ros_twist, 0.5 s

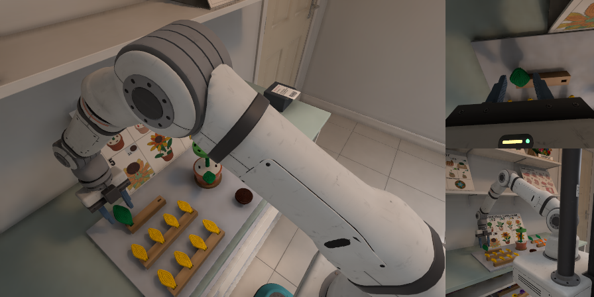R 634 144 67, -18 -1 -98, 3 -100 0, 49. Base. Camera 218 222 644, 43 -55 -71, -78 -63 2

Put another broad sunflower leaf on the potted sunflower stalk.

twist: {linear: {x: 0.001, y: 0.000, z: -0.015}, angular: {x: 0.00, y: 0.00, z: 0.00}}
gripper: {position: 0.049}
cmd_vel: {linear: {x: 0.000, y: 0.000}, angular: {z: 0.000}}
